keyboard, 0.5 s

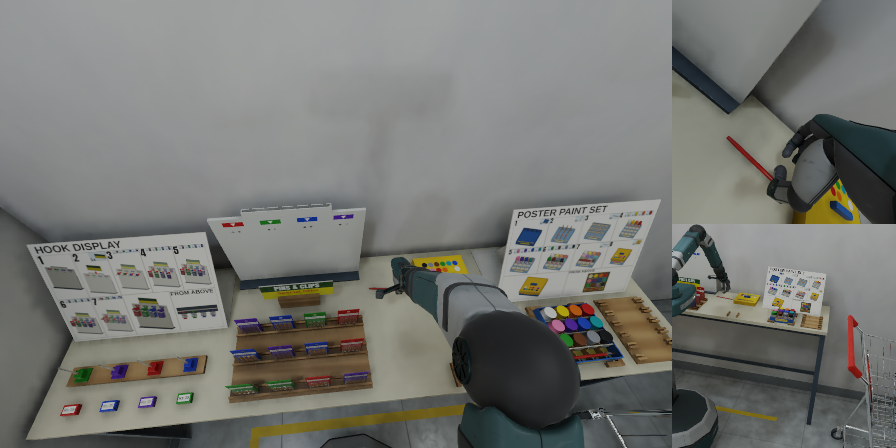R 184 780 391, 6 100 -3, 1 3 100, 7, tips 18 31 106, 18 62 108, 6 44 75. Base. Head 83 52. Camera 825, 0 78 62, 100 0 0

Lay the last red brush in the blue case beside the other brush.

> a5 f3 s1 i1 e2 j1
